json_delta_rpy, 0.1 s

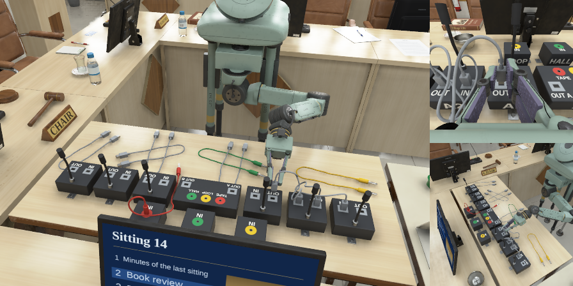R 832 205 106, 94 0 -33, 0 -100 0, 17. Base. Camera 1645 162 827, -79 -14 -60, -19 98 1

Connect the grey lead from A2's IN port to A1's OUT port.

{"arm": {"position": {"x": 1.6, "y": -0.1, "z": -0.6}, "rotation": {"roll": -0.3, "pitch": -0.5, "yaw": -0.3}, "grip": 0.00}}
